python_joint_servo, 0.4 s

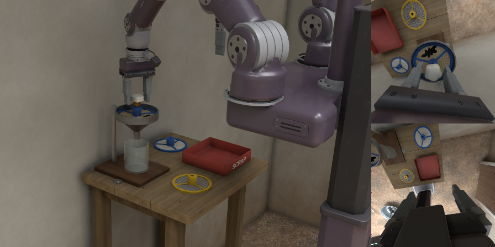R joints 11 5 23 112 0 40 -10, 377 -249 378, 1 0 -100, 0 -100 0, 94. L joints -20 52 13 71 0 44 -7, 528 14 245, 0 0 -100, 46 89 0, 52. Torso joints 841. Base. Camera -432 1190 746, 52 -78 -36, -82 -57 4
right.servo_j([0.185, 0.083, 0.399, 1.959, -0.004, 0.692, -0.181])
right.gripper.move(0.094)
left.servo_j([-0.358, 0.900, 0.229, 1.239, -0.001, 0.768, -0.117])
left.gripper.move(0.052)
torso.move(0.841)
base.move(0.000, 0.000, 0.000)

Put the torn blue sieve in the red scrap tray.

left.servo_j([-0.359, 0.903, 0.228, 1.233, -0.002, 0.774, 0.055])
left.gripper.move(0.000)
